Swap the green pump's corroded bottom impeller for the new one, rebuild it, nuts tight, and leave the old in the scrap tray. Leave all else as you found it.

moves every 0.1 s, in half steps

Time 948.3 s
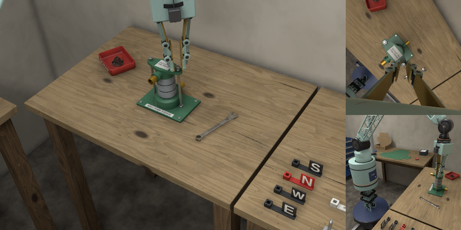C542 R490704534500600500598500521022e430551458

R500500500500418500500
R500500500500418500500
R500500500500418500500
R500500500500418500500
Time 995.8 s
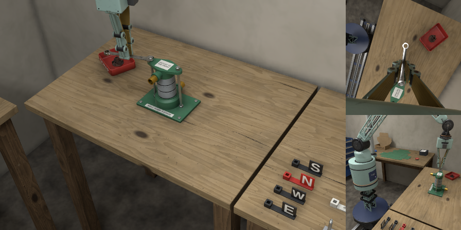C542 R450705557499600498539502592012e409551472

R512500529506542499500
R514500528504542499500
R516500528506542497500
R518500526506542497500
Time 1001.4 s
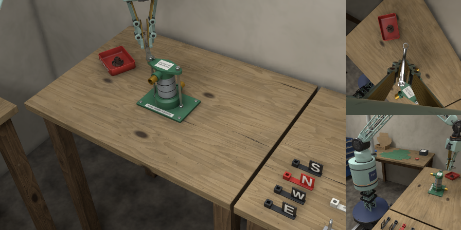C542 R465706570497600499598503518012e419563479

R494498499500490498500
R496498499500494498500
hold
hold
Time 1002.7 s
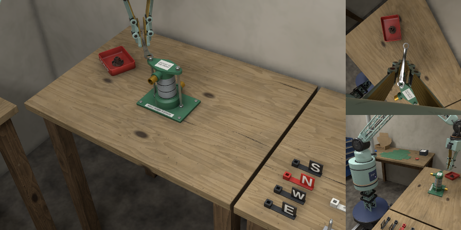C542 R462705572498600499597502522012e417563481

R493500509
R493500509
R495500509500498500500
hold
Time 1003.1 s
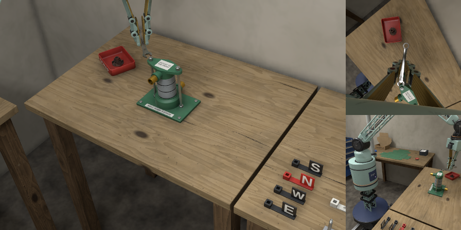C542 R461705574498600499597502523012e417564482

hold
hold
R500488500
R502474500500496500500
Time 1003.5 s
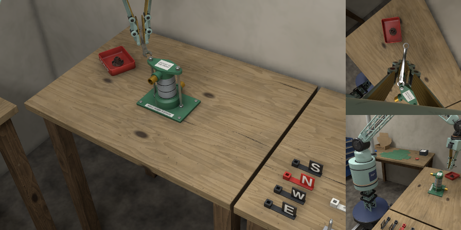C542 R461704574498600499597502523012e416564482

R504466497500478500500
R508470497500456500500
R515476494500440500500
R521482489500432500500
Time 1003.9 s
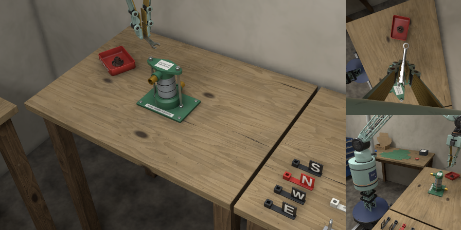C542 R463698573498600499583502556012e416562480

R525486488500428500500
R527490488500428498500
R527492488498428498500
R527492488498428500500
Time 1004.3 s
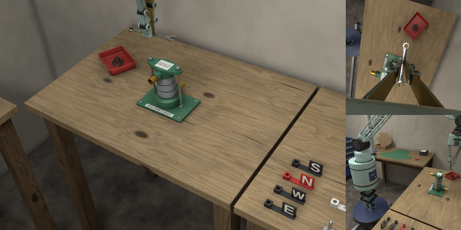C542 R469695570500600498542502591012e418561478

R527494488500428500500
R527494488500428500500
R527494488500428498500
R529496488500428498500
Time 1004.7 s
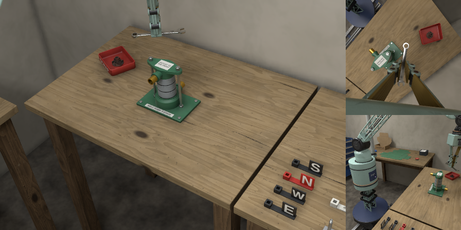C542 R475694568501600498488502599012e421561476

R528498486500428498500
R528496486500428498500
R527496488500428500500
R527496488500428500500
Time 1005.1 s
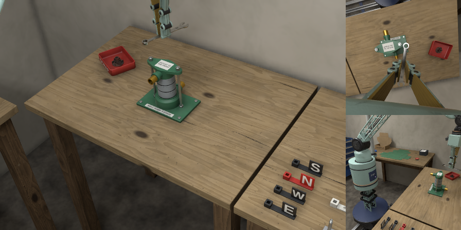C542 R481694565502600499438502578012e423560474

R529500488500428500500
R529498488500428498500
R529500488500428498500
R526500486500428498500
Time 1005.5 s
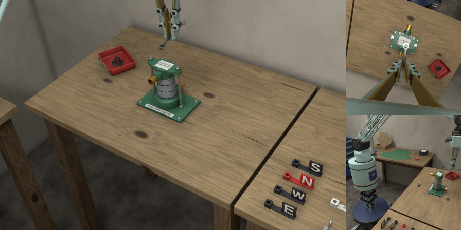C542 R487694562502600500406502535012e426560472

R528500486500428500500
R529498488500428500500
R527500488500428500500
R527502488500428498500
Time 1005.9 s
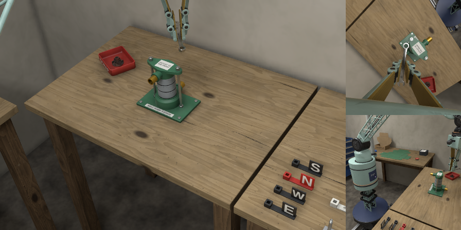C542 R493694559502600501402502481012e430560470

R528504486500428498500
R528504486500428500500
R527504488500428500500
R527502488500428500500
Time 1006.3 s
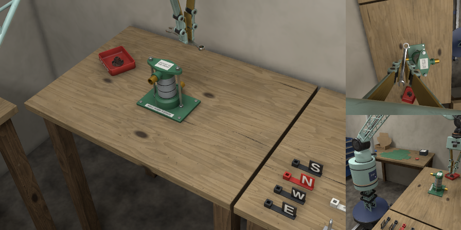C542 R499695556501600502426502432012e433561469

R527504488500428498500
R527506488500428498500
R527506488500428500500
R527508488500428500500
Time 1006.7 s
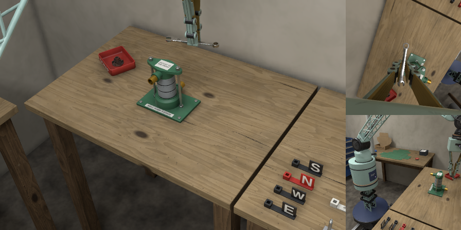C542 R504696554500600502472502404012e437563468

R527508488500428500500
R527510488500428498500
R525514488500428498500
R521518491500428500500
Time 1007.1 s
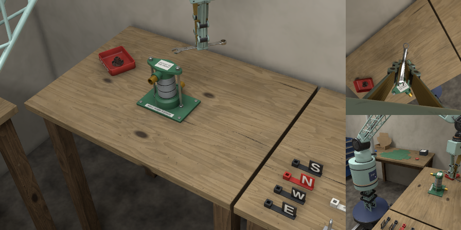C542 R510699551499600502527502404012e441565467

R515524494500440500500
R510528497500454500500
R504526497502474498500
R500522500
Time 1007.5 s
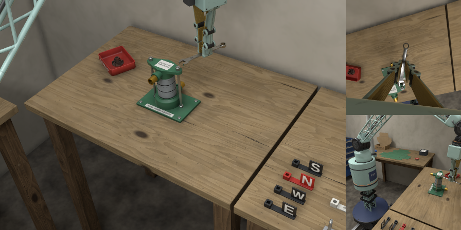C542 R512704550499600501553502415012e444568468

R498512498500500500500
hold
hold
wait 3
R500500500500498500500
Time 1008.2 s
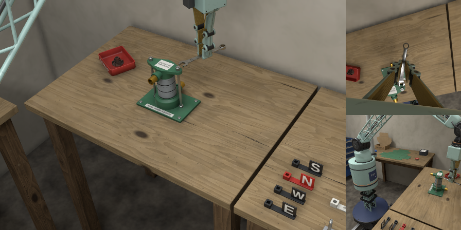C542 R511705550498600501553502415012e444569468

hold
hold
hold
R497498496500502500500
R495498493500502498500
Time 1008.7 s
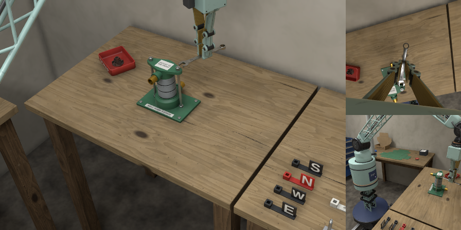C542 R511705550498600501553502415012e444569468

R493498493500502498500
R495498495
R497498492
R497498492498500500500
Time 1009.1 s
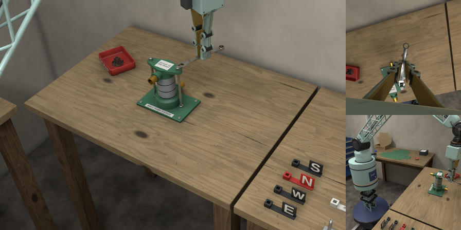C542 R510705549500600501552501415012e443567467

R495498495
R494500499
R495500497
R497500494
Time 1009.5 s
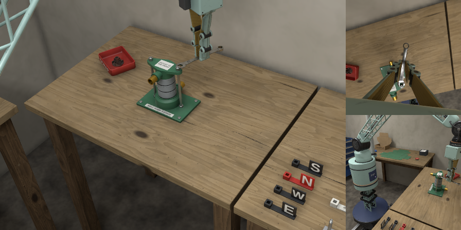C542 R509705548500600500553500415012e442566467

R497500494
R495500495
R493500495
R493498493
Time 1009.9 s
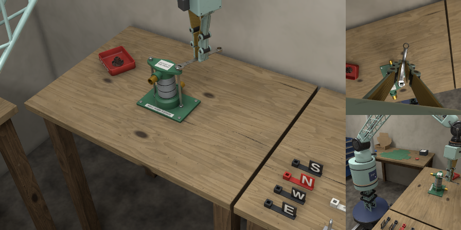C542 R508705546500600501552501415012e441565466

hold
hold
hold
R502500498500506502500
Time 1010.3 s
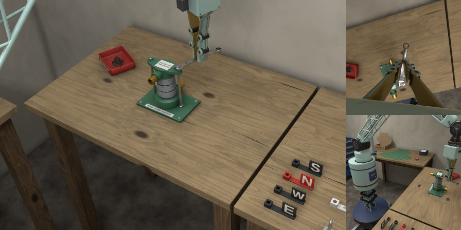C542 R508705546499600500552501415012e441564466

R505500493500514500500
R508500487500524500500
R509500481500532500500
R511498474498540498500
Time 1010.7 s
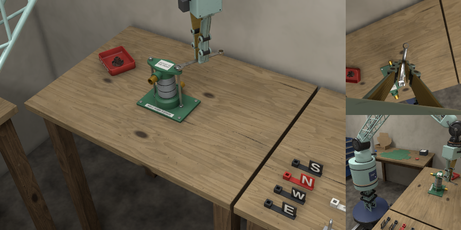C542 R509705544499600502541502409012e442564464

R510498472498542498500
R508498473498542498500
R506500471498542498500
R504500469496542501500
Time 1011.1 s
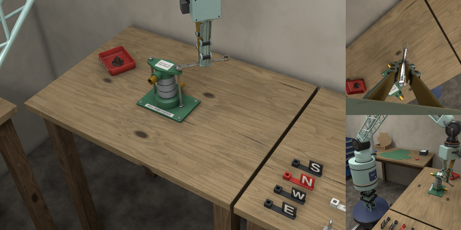C542 R511705539500600503516503401012e442561461

R504500469496542501500
R502498469496542501500
R500498470496542501500
R498498468494542501500
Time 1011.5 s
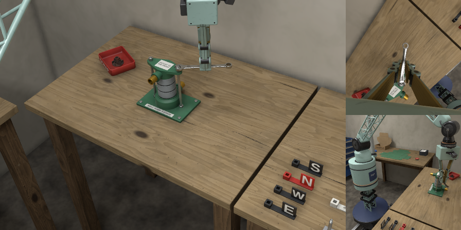C542 R511705533500600503490503401012e442558457

R496498468494544503500
R494498469496544503500
R492498469496544503500
R490498469494544503500
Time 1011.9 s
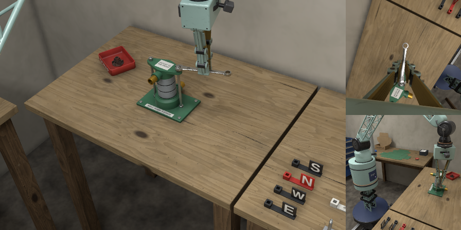C542 R510705528501600503465504406012e441555454

R488498469494544503500
R486500470495544505500
R484500472497544505500
R482498472497544505500
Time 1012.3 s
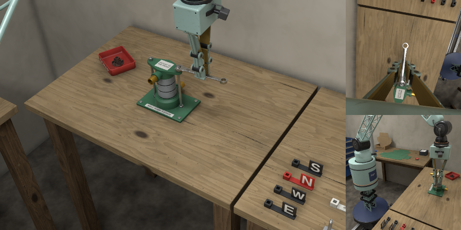C542 R508705523502600503442503418012e439552452

R480498472497546505500
R478498473497546505500
R476498475497544505500
R475498477497544505500
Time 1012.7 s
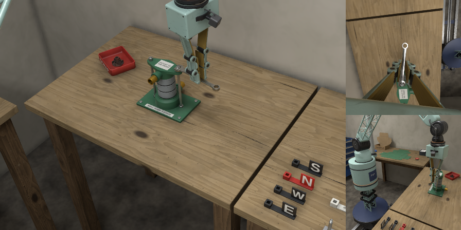C542 R505705519503600502423504436013e437549449

R473498478497546506500
R471500480497546506500
R469500480497546506500
R467500482497546506500
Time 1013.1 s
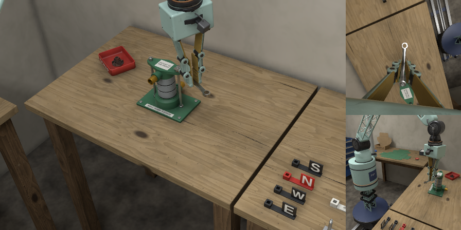C542 R501705516503600502409504458013e434546448

R468500484497542506500
R474500489497530506500
hold
R487500494499512506500
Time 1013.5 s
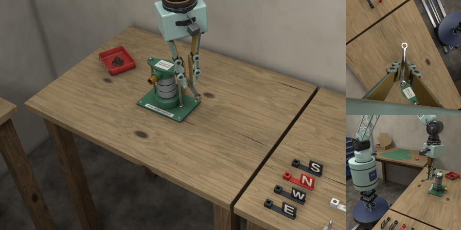C542 R498705515503600501404503472013e433545448

hold
hold
R485498496499512504500
R483498494499518504500
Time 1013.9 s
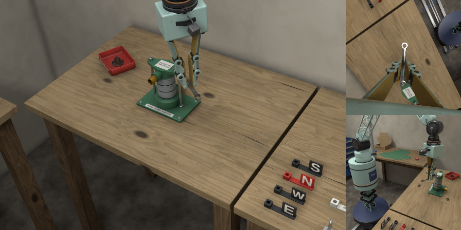C542 R498705515503600501404503473013e433545447

R479498493499524504500
R477498493499526504500
R475498493499526506500
R475500493499526506500
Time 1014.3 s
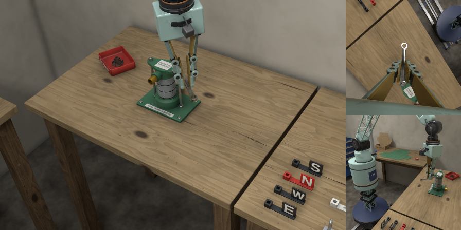C542 R496705514503600501402503483014e432544447

R475500495499526506500
R473500496499526506500
R473500496499526506500
R473500496499526506500
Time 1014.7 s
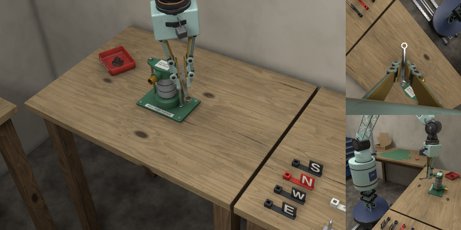C542 R494705514503600501400504494014e430544447

R473500498499526506500
R473500498499526506500
R474500500499526506500
R474500500501526506500
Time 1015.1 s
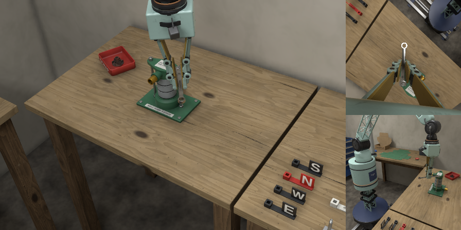C542 R491705513504600500400504506014e429543447

R474500500501526506500
R472500502501526506500
R472500502501526506500
R472500504501526506500
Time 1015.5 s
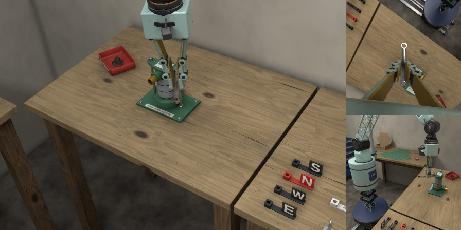C542 R489705513504600500402504517014e427542447

R472500504501526508500
R473500506501526508500
R473500506501526506500
R473500506501526506500
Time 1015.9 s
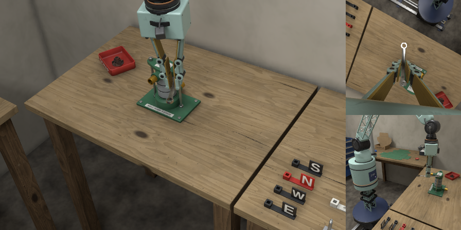C542 R487705514503600499404503529015e426542448

R473500508501526506500
R473500508501526506500
R473500510503526506500
R475500510503524506500
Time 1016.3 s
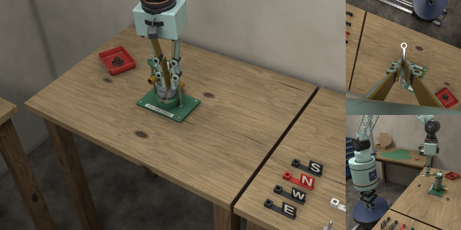C542 R485705514504600499408504539015e425542448

R475500510503520506500
R477500509503520506500
R477500509503520506500
R477500511503520506500
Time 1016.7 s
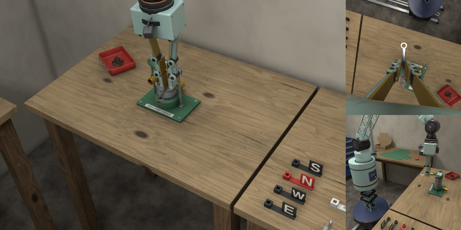C542 R483705515503600499411504545015e424541448

R477500511503520506500
R477500511503518506500
R477500511503520506500
R478500513503520506500
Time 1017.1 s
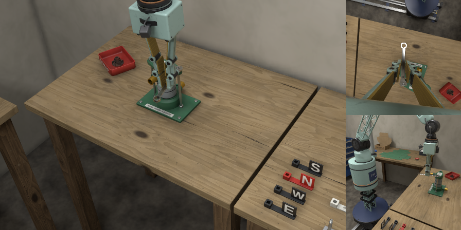C542 R482705515503600498414504551015e424541449

R478500513503520506500
R478500513503520506500
R478500513503520506500
R478500513503518506500
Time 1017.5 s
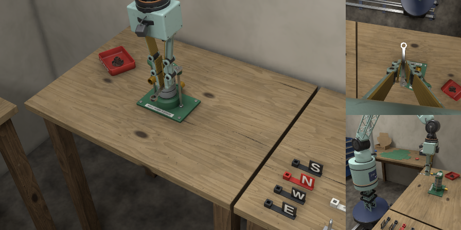C542 R481705516503600498418504557015e423541449

R478500515503518506500
R478500515503520506500
R478500515505520505500
R480500515505520505500
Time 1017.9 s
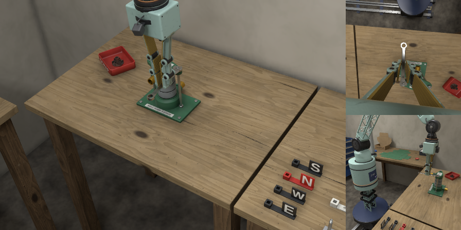C542 R480705516503600498422504562015e423541450

R480500515505520505500
R478500517505520505500
R478500517505520503500
R480500517505518503500
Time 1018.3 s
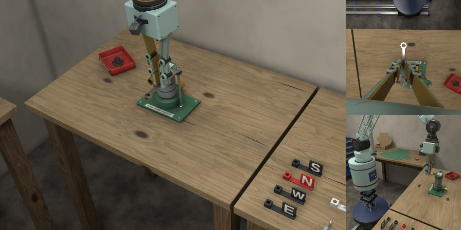C542 R479705517503600498426504567015e422541450

R480500517505518505500
R478500519505520505500
R478500519505520505500
R478500519505520505500
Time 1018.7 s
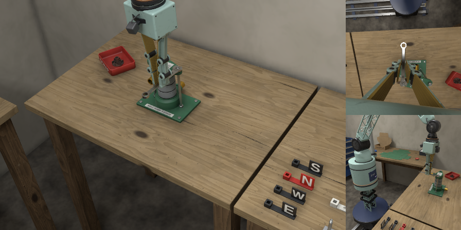C542 R478705518503600497430504572015e422541451

R480500519505520505500
R481500521505520505500
R481500521505520503500
R481500521505520503500
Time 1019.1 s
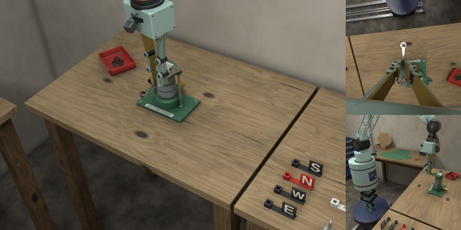C542 R477705519503600497435504576015e421542451

R481500521505520505500
R481500521505520505500
R481500523505520505500
R481500523505520503500
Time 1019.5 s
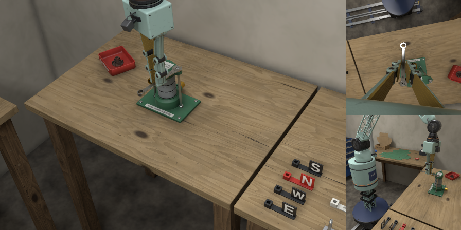C542 R476705520502600497441504580015e421542452

R483500523505518503500
R483500523507518505500
R500500502500498500500
hold
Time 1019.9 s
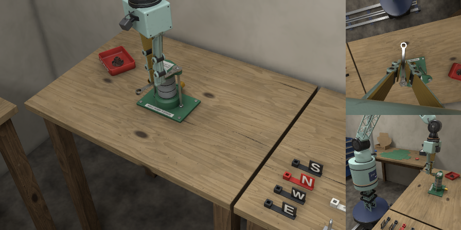C542 R475705520503600496440505580014e421542452

hold
R496500503
hold
hold
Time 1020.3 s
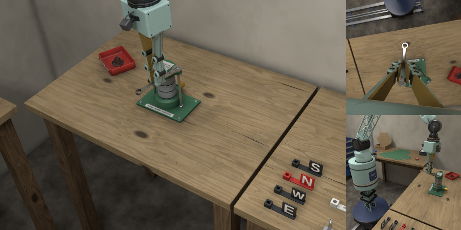C542 R475705520503600496438505578013e420542453

R498500502502508502500
R500498500502504502500
R500498500502502502500
R500498500502504500500
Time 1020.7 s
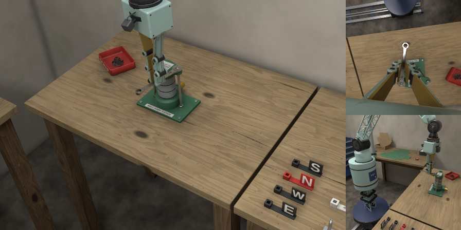C542 R475705520501600497436503577012e421542452

hold
R500498500502506500500
hold
hold
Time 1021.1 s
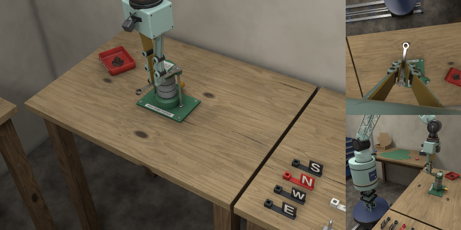C542 R475705520501600498435502576012e421542452

R499498504500512498500
R495498507500518498500
R495498509502518500500
R495500507502518502500
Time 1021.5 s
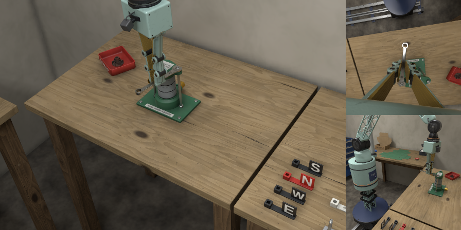C542 R475705520502600497438504578013e421542452

R495500507
hold
hold
R493500509502514502500
